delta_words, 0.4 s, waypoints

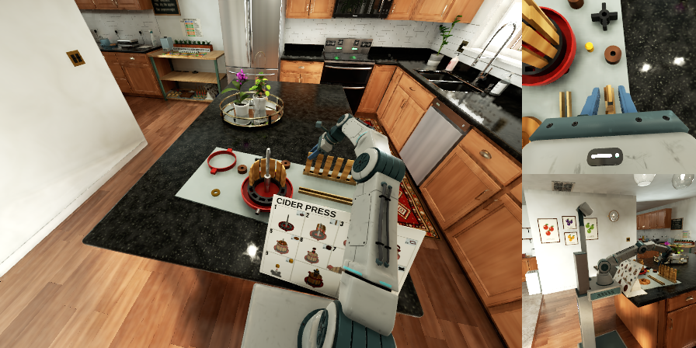R 255 575 735, -49 86 17, 32 -1 95, 34. Base. Head 11 44. Camera 714, 0 70 72, 100 0 0

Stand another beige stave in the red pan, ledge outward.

R right 0 close 34 B500500500
